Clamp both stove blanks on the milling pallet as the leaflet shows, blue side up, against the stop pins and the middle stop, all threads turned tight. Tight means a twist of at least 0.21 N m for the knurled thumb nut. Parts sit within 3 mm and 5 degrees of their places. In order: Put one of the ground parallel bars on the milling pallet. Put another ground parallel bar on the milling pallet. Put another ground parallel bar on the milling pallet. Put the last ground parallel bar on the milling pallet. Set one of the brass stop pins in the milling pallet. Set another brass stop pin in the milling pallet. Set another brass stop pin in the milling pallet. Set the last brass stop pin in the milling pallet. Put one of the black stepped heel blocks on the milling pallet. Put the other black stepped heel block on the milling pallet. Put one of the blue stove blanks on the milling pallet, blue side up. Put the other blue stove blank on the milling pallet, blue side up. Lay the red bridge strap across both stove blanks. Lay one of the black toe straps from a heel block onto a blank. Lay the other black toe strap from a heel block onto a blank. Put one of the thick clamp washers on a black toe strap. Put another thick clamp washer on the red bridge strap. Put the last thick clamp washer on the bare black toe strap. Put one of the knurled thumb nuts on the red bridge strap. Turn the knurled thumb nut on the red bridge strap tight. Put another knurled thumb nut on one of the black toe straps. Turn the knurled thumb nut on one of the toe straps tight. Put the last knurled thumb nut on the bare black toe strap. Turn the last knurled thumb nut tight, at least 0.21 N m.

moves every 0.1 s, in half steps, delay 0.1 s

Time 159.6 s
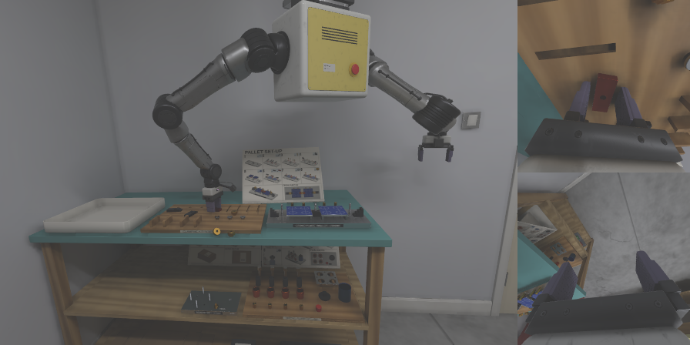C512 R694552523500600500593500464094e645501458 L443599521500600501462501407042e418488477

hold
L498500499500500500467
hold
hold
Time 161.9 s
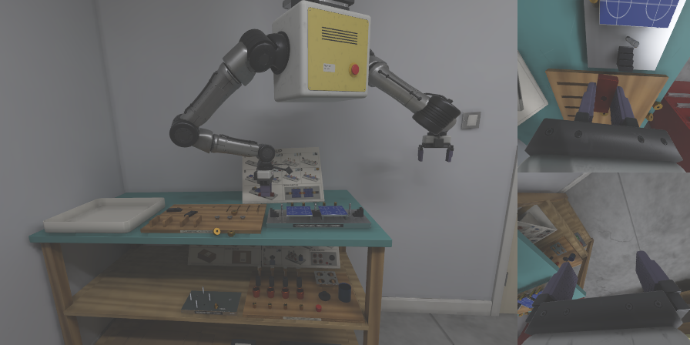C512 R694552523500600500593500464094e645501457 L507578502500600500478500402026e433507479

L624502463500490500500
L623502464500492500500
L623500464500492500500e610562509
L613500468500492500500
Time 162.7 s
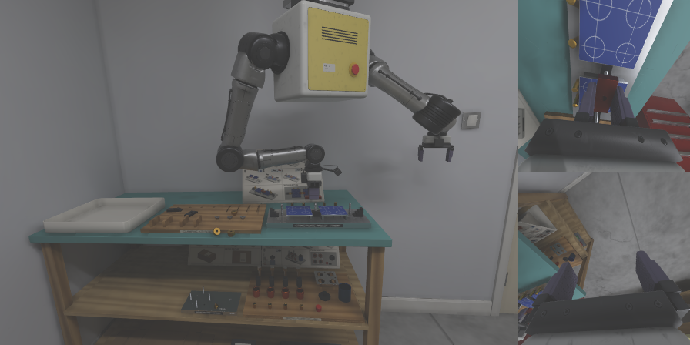C512 R695552522500600500593500464094e645501458 L553580489500600500490500400026e471532481

hold
hold
L500498500
hold
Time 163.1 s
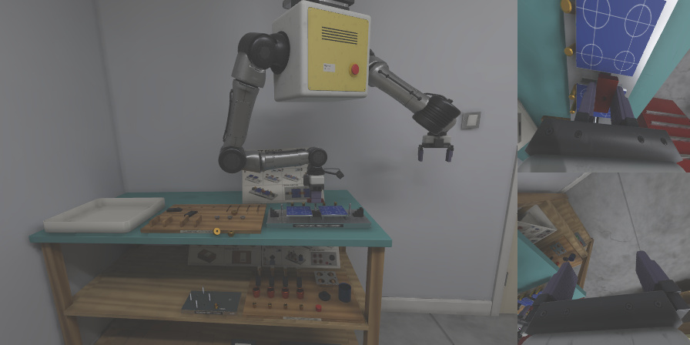C512 R694552523500600500593500464094e645501458 L554582488500600500491500400026e472532481

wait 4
L500500500
L500502500
L500506500
L500510500498502499500
L500510500
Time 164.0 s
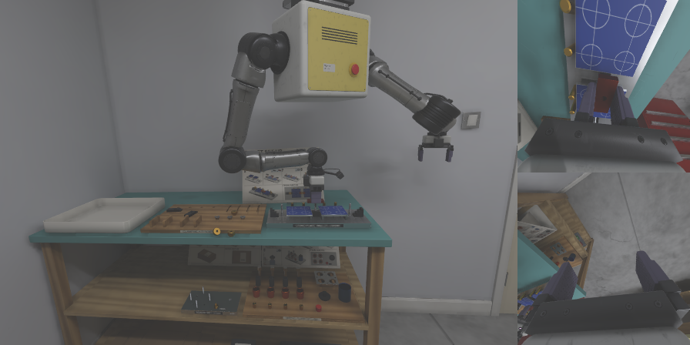C512 R694552523500600500593500464094e645501458 L554583488500600500491500400026e473532480

L500510500500500500500
L500512500
L500512500
L500510500
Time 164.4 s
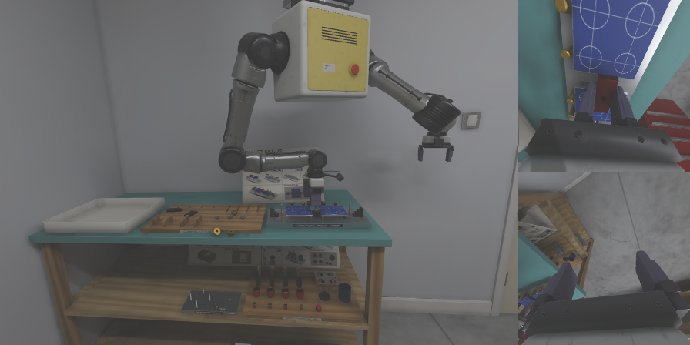C512 R694552523500600500593500464094e645501458 L554585488500600500491500400026e473532480

L500510500
L500512500
L500510500
L500510500
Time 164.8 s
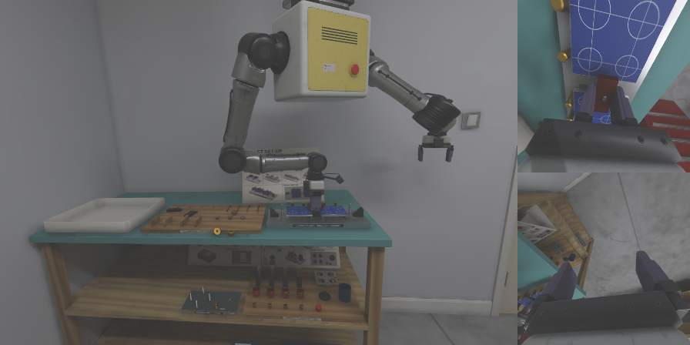C512 R694552523500600500593500464094e645501458 L554588488500600500491500400026e473532480

L500510500
L500512500
L501512498
L501508498
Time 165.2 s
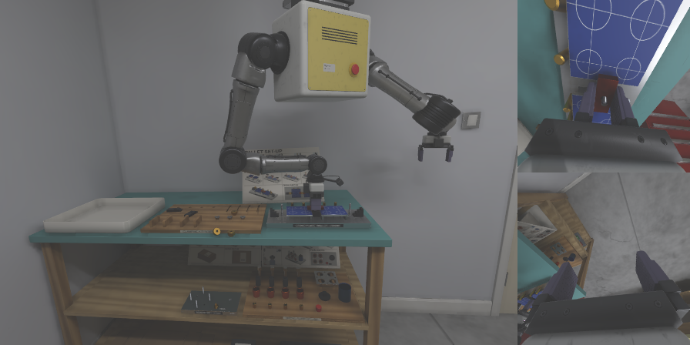C512 R694552523500600500593500464094e645501458 L554590488500600500491500400026e473533480

hold
hold
L500500500500500500510
L500500500500500500509
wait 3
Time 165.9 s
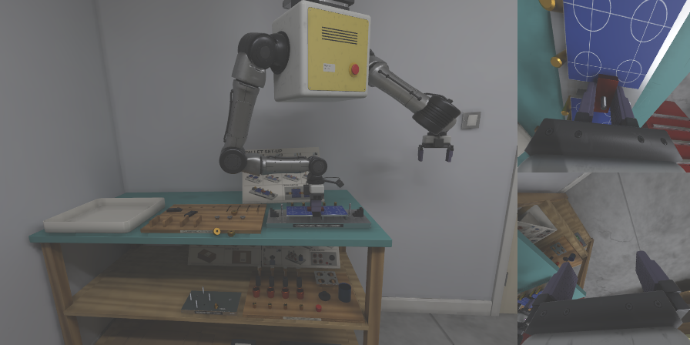C512 R694552523500600500593500464094e645501458 L554591488500600500491500400026e473533479

hold
L500498500
L499480502
L493460503500498500500
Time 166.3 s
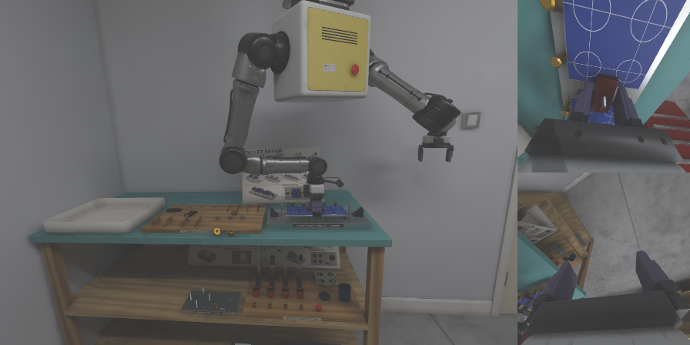C512 R694552523500600500593500464094e645501458 L554591488500600500491500400035e473533479

L468446505500492500500
L437446508500482500507e435476493
L401466515500472500500
L377488521500466500500
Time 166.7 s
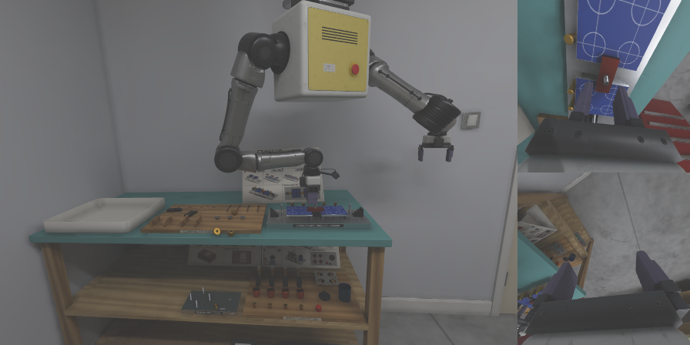C512 R695552523500600500593500464094e645501458 L548582489500600500496500400035e467530479

L366502521500464500500
L366504521500462500500
L365504522500462500500
L366504521500462500500
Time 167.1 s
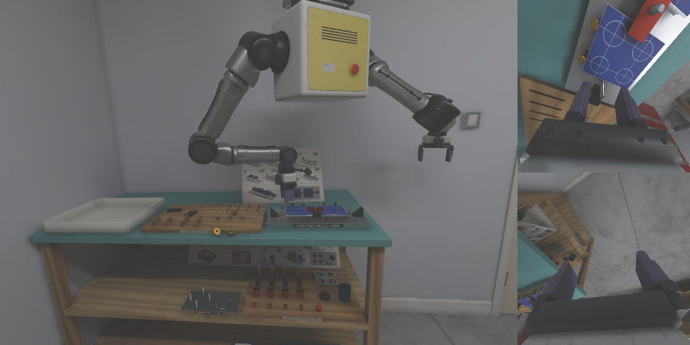C512 R694552523500600500593500464094e645501458 L522580493501600500521500402042e445519470

L365504522502464501500
L367504522500464500500e433426460
L367504522499462502500e440426464
L367504522499462502500
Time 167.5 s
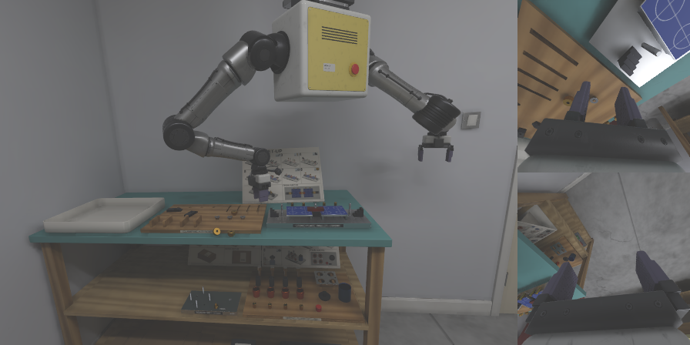C512 R694552523500600500593500464094e645501458 L495581498501600500546500411042e429504460

L367504519500464500500
L366504521500464500500
L366502521500462500500
L367502522500462500500
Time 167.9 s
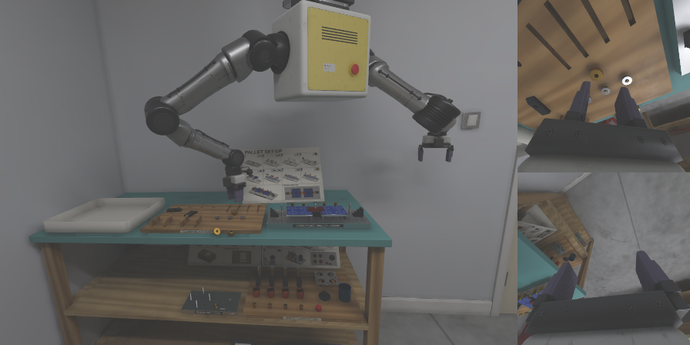C512 R694552523500600500593500464094e645501458 L467582502501600500568499426042e420491453

L368504520502464501500
L368504520502464501500
L370504521500464500500
L376508520500464500500
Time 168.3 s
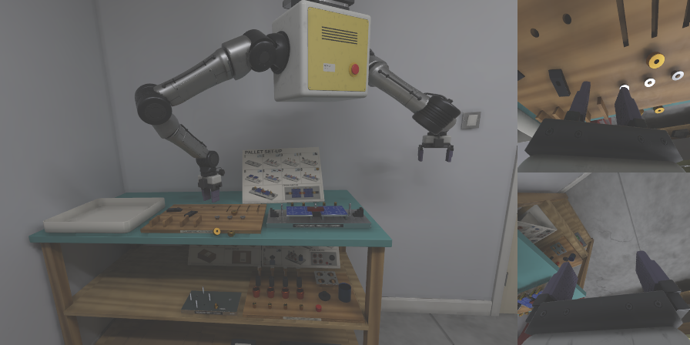C512 R694552523500600500593500464094e645501458 L440583507501600500585500447042e416483450

L404526517500472500500
L436546510499482502500e504520529
L471554504499492502500
L490546501
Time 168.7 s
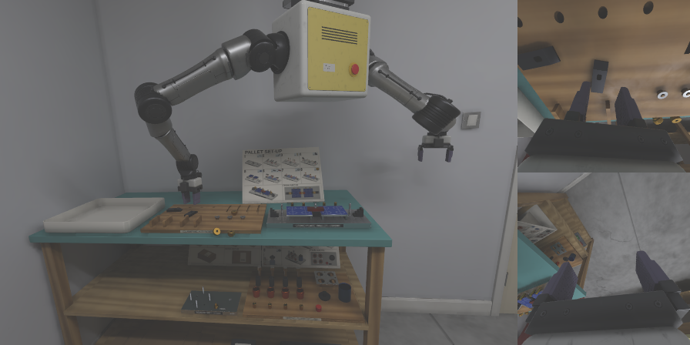C512 R694552523500600500593500464094e645501458 L419588510501600500594499465042e416483453

L501528498
hold
hold
hold
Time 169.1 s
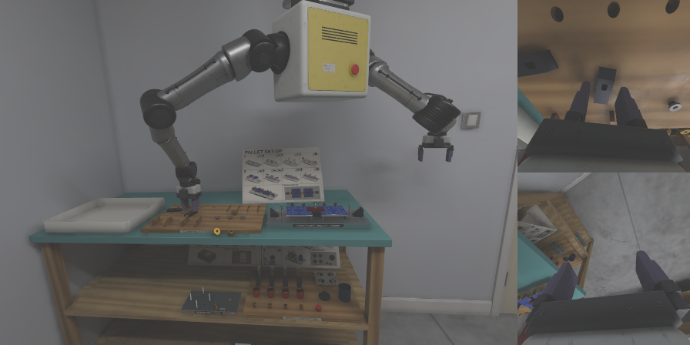C512 R694552523500600500593500464094e645501458 L418594510500600500594500466042e417487456

L500500500
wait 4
L501510498
L499520497
L501524498
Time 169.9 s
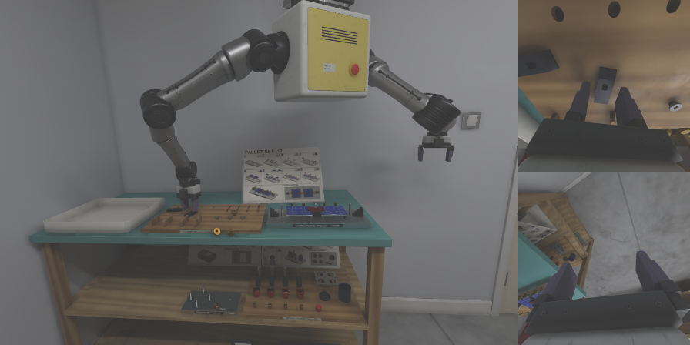C512 R694552523500600500593500464094e645501458 L418594510500600500594500466042e417487456

L500520500500500500460
L499514502502500501460
L500508500502500501460
L500504500
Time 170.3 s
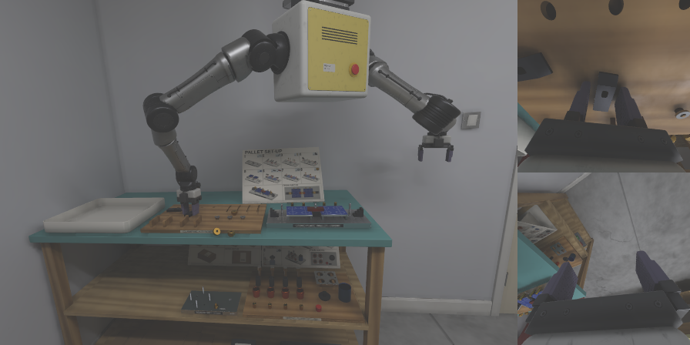C512 R694552523500600500593500464094e645501458 L418599510500600500594500466042e419490457

L500502500500500500464
hold
hold
hold
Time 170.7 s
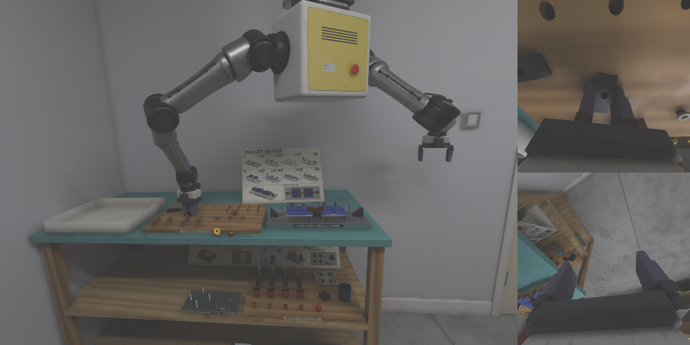C512 R694552523500600500593500464094e645501458 L418599510500600500594500466026e419490457

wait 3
L500482500
L500460500
L500428500
L511412498500502500500
L546418492498516499500
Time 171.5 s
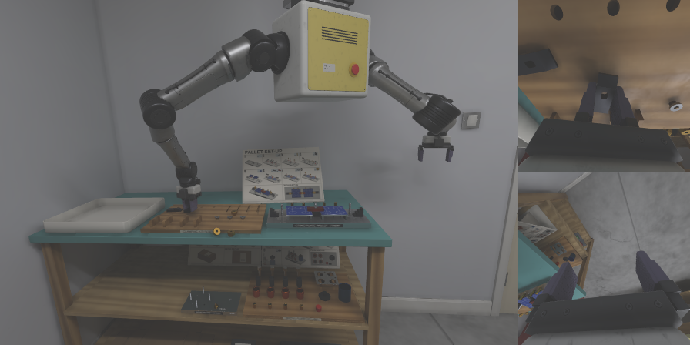C512 R694552523500600500593500464094e645501458 L419592510500600500594500466026e417485454

L584438486499532497500
L613468482501544498500
L623488479500548500500
L627500477498548499500
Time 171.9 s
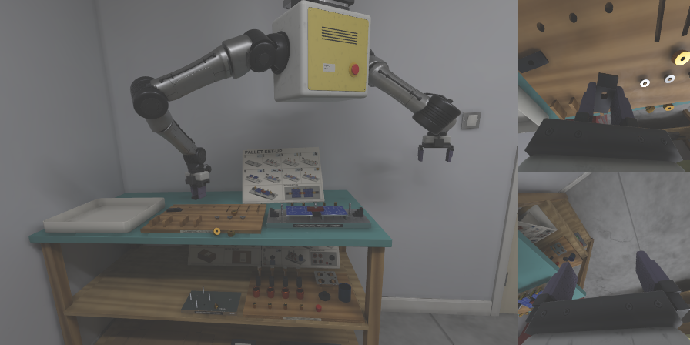C512 R694552523500600500593500464094e645501458 L433578508500600500586500449026e415479448

L625502478498546499500e510530517
L627502477500546500500e513536523
L625500478500548500500
L627500477498548499500
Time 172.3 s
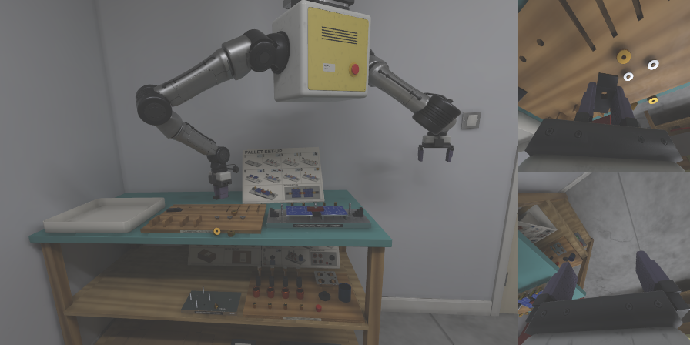C512 R694552523500600500593500464094e645501458 L459578503500600500564500423026e417485451

L625500478498546499500
L625500478501546498500
L625500478501548498500
L625502478500548500500
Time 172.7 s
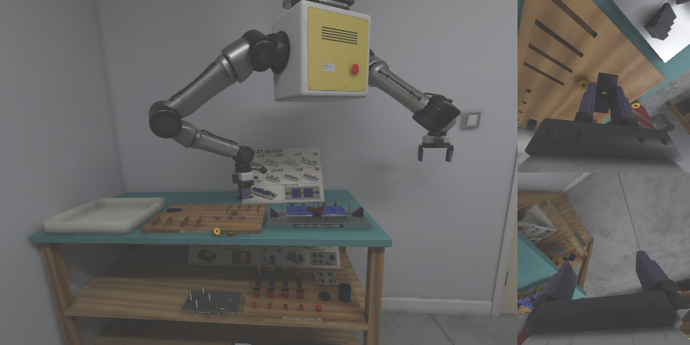C512 R694552523500600500593500464094e645501458 L484579498500600500535500406026e423497457

L623502479500546500500
L613500479498542499500e561564553
L597502481498536499500e558554551
L564512490500524500500
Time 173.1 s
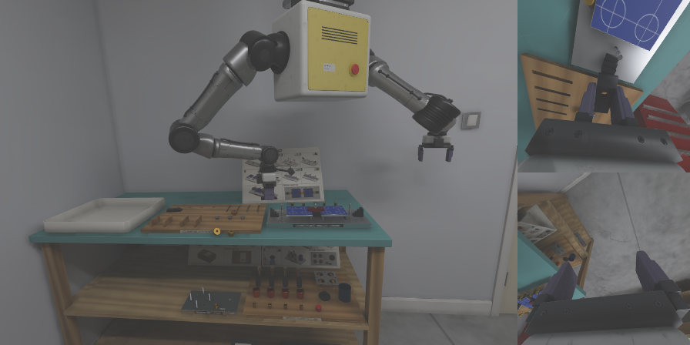C512 R695552523500600500593500464094e645501458 L509579493500600500503500400026e435511467

L533522493500512500500
L508518496500504500500
L501508498
hold
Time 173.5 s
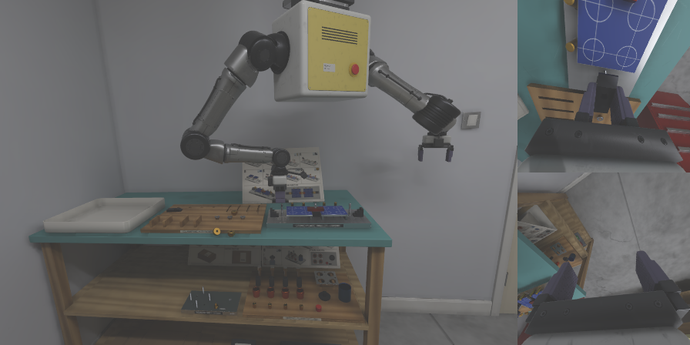C512 R694552523500600500593500464094e645501458 L518582492500600500491500400026e441517471

hold
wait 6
L500500500500502500500
L500504500
L500506500
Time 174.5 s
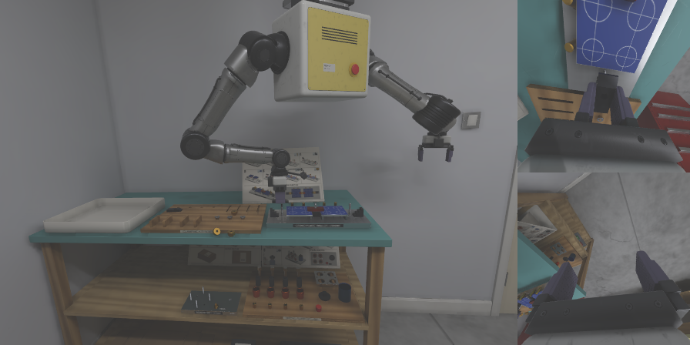C512 R694552523500600500593500464094e645501458 L518582492500600500491500400026e441517471

L501508498
L501510498
L500512500502500501500
L499510502
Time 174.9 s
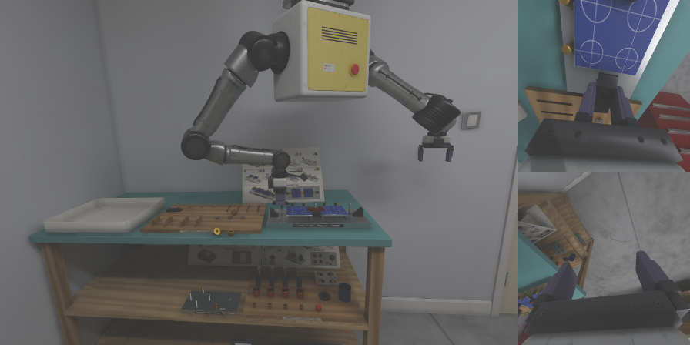C512 R694552523500600500593500464094e645501458 L518585492500600500490500400026e442517471

L500510500
L500510500
L500510500
L499510502
